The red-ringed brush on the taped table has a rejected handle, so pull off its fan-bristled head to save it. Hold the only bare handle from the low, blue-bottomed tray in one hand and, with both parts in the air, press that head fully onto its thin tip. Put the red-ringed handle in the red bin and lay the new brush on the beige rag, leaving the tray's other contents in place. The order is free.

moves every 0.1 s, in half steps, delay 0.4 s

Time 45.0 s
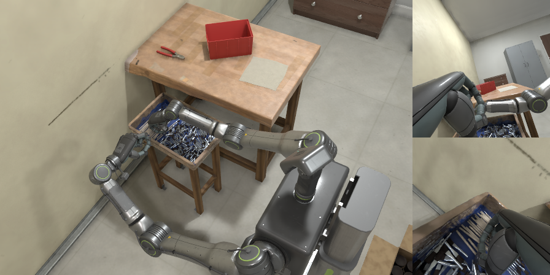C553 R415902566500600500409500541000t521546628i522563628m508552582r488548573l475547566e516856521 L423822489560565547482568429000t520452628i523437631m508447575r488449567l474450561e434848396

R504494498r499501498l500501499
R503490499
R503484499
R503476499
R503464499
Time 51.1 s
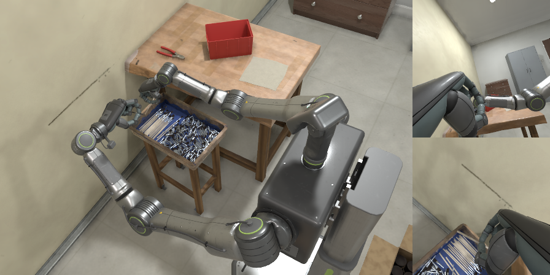C553 R415842566501600500409501541000t521546628i522563630m508553577r488550569l474549562e516804523 L423772489560565547482568429000t521452628i523437631m508447575r488449567l474450561e434799396

R517476473496488507500t502511495i502489492m500499501r500500501l501500501
R529462452491478511500t503517491i504483488
R538452434486470515500t503518490i503482487m500500499r500501499l500501499
R542442420482464517500t502519489i501482486m500501498r500501498
R548436412481460519500t504519489r500501498l500501498
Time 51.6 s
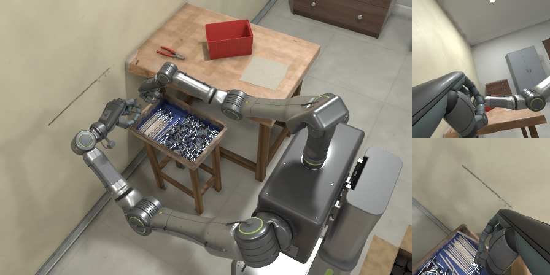C553 R415841565500600500408500540000t521546628i522563630m508553577r488550569l474549562e516804523 L423772489560565547482568429000t521452628i523437631m508447575r488449567l474450561e434798396

R550432408481458519500m500501498r500500498
R550432408478458519500
R549432406478456519500
R549432406478456519500
R549430406478456519500
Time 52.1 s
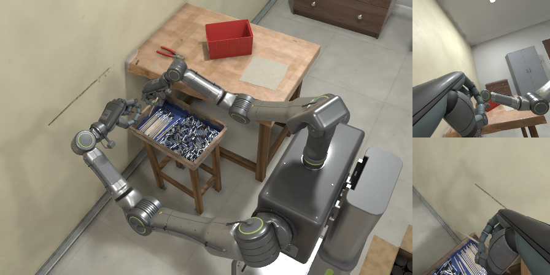C553 R421832552490599490403492521000t520547628i523563629m508553576r488551567l474550561e524813525 L423772489560565547482568429000t521452628i523437631m508447575r488449567l474450561e434798396

R548432407478456519500
R548432407478456519500
R548432407478456519500
R548432407478456519500
R548432407478456519500
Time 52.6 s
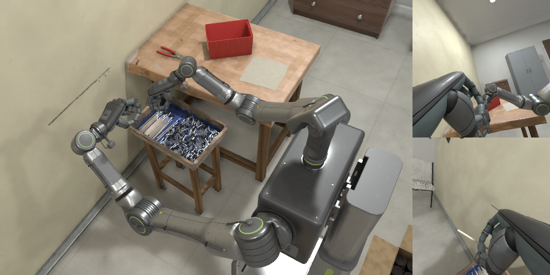C553 R429819533482595475402480495000t520546629i523563630m508554574r488551567l474550561e532818527 L423772489560565547482568429000t521452628i523437631m508447575r488449567l474450561e434798396

R547432406478456519500
R547432406478456519500
R547432406478456519500
R546432408478456519500
R544432407478458519500
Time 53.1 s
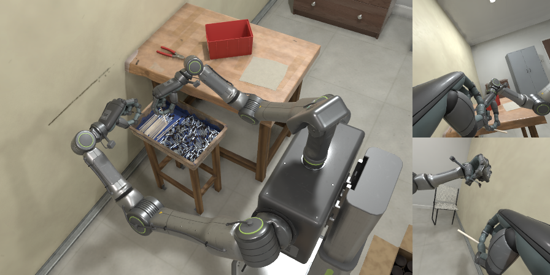C553 R438806514479588458411465471000t520546629i523563630m508554574r488551567l474550561e535820529 L423772489560565547482568429000t521452628i523437631m508447575r488449567l474450561e434798396

R545432405478458519500
R543432404478456519500
R543430404478456519500
R539426406478456519500
R532420411478458519500
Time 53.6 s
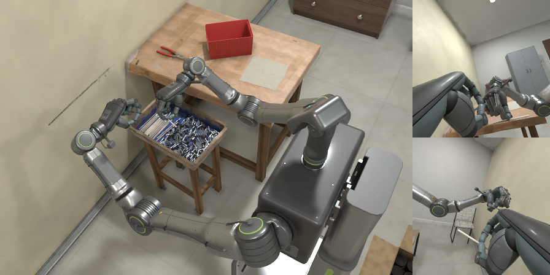C553 R446793496482579441427449454000t520546629i523563630m508554574r488551567l474550561e533820527 L423772489560565547482568429000t521452628i523437631m508447575r488449567l474450561e434798396

R511410428482466517500
R489404447487474513500
R475416469493484507500
R474434485
R482458495
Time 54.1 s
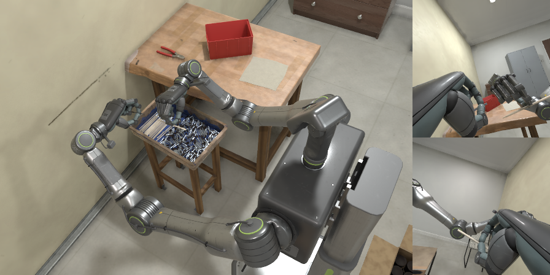C553 R453779477491568428449434444000t520546629i523563630m508554574r488551567l474550561e527820520 L423772489560565547482568429000t521452628i523437631m508447575r488449567l474450561e434798396

hold
hold
hold
hold
hold
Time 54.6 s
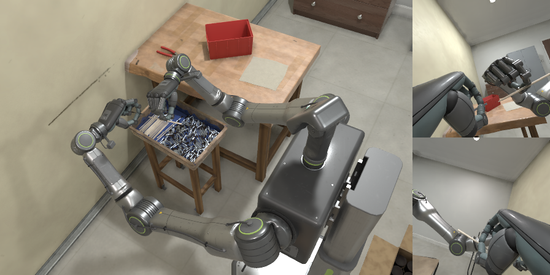C553 R449766473495565424458430443000t520546629i523563630m508554574r488551567l474550561e517810518 L423772489560565547482568429000t521452628i523437631m508447575r488449567l474450561e434798396

L514498493498500499500
L525498488499498497500
L533496483498498496500
L534496481498498496500
L526496486
hold
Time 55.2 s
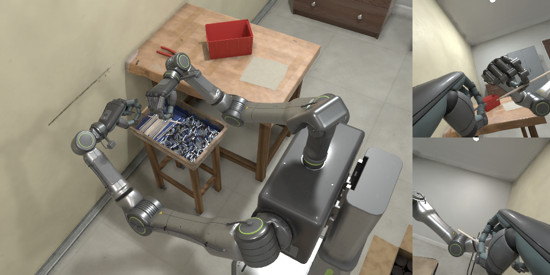C553 R448765473495565424458430443000t520546629i523563630m508554574r488551567l474550561e516809519 L424772489560565547482568429000t521452628i523437631m508447575r488449567l474450561e434799396

hold
hold
hold
hold
L504498498
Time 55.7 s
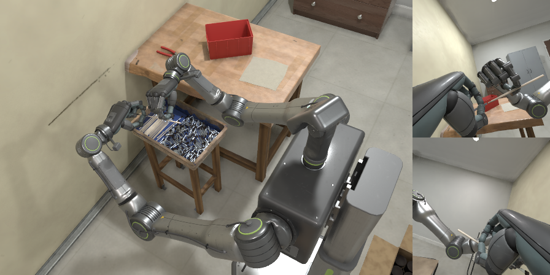C553 R449765473495565424458430443000t520546629i523563630m508554574r488551567l474550561e517809519 L428771486560564547485567428000t521452628i523437631m508447575r488449567l474450561e436803394

hold
Rt505520488i504482487 L507498497
L507498497
L508498495
L507496497
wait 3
